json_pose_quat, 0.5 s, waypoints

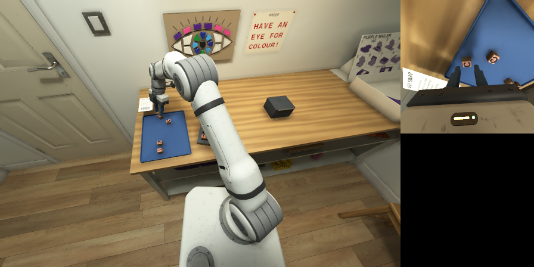R 559 408 57, -20 17 -96, -66 -75 0, 32. Camera -3 152 620, 59 2 -80, 3 -100 0
{"arm": {"position": [0.559, 0.408, 0.057], "rotation": [0.047, -0.928, 0.348, 0.125], "gripper": 0.032}}

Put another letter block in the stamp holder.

{"arm": {"position": [0.555, 0.411, 0.034]}}
